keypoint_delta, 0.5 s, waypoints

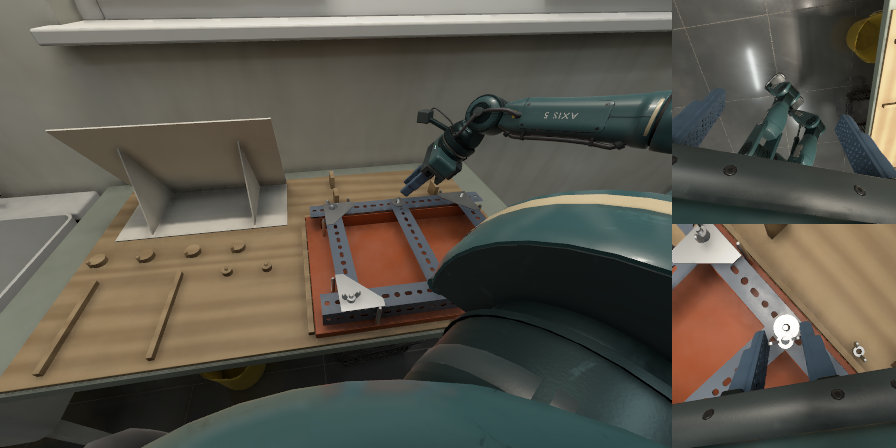R 171 353 511, -48 85 20, 38 0 93, 32. L -441 191 -119, 0 100 1, 22 -1 98, 110. Base. Head -39 43. Camera 480, 0 68 73, 100 0 0

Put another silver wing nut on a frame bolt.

R492506502514501529491501473 L500500500 B500500500
